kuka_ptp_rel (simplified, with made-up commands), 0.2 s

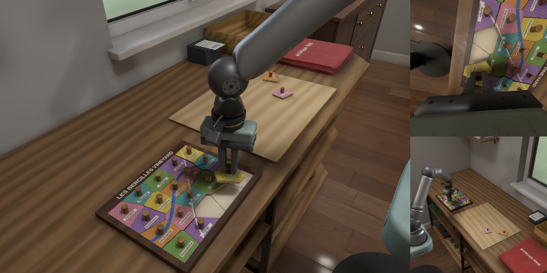R joints -23 30 15 102 -9 50 -69, 465 290 80, -1 0 -100, 93 36 -1, 13. Torso joints 405. Camera 175 723 555, 51 -62 -60, -79 -61 -4

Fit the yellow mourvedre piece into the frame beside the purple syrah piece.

PTP_REL {A1 -3.93, A2 3.40, A3 0.79, A4 -5.46, A5 -1.53, A6 2.09, A7 3.91}
GRIP(0.0)
